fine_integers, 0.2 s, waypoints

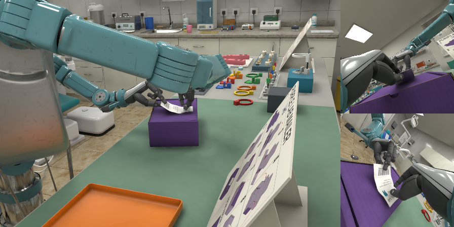R 530 -137 943, 6 34 -94, 16 93 34, 1, tips 16 35 124, 16 60 125, 6 44 74. L 471 -96 956, 45 -78 -44, -49 20 -85, 0, tips 16 -40 123, 17 -51 125, 6 -45 63. Base. Camera -139 -961 1300, 56 76 -34, 79 -61 -5
52995,-13703,94333,2630,30490,5383,138,1571,3541,12355,1562,5975,12505,626,4384,7424,47092,-9613,95586,-10754,23508,-16024,0,1609,-4014,12316,1738,-5053,12491,627,-4497,6257,0,0,0

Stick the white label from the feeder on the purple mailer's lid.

52960,-13610,93634,2611,30523,5363,394,1489,3324,12442,1579,6039,12571,610,4376,7453,47160,-9606,95530,-10757,23516,-16026,1,1660,-4060,12268,1738,-4952,12441,628,-4503,6253,1,9,1
